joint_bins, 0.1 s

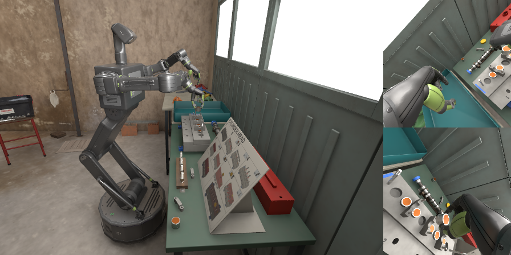R joints 95 0 -93 94 52 -91 65, 484 89 1028, 16 -31 -94, 92 38 3, 15, tips 16 25 125, 16 64 126, 7 45 63, -10 43 56, -22 42 51. L joints 101 81 -73 124 81 -85 43, 412 333 1137, 0 -1 -100, -100 0 0, 25, tips 15 -19 124, 15 -75 125, 6 -43 74, -10 -40 66, -21 -39 59. Torso joints 444. Base. Camera 620 -1093 1403, -14 91 -40, 99 16 3

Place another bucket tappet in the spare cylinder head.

122 127 123 127 122 131 130 0 128 128 128 128 128 128 128 128 128 128 128 128 128 128 128 128 128 128 128 128 128 128 66 128 128 128 128 128 128 128 128 128 128 128 128 128 128 128 128 128 128 128
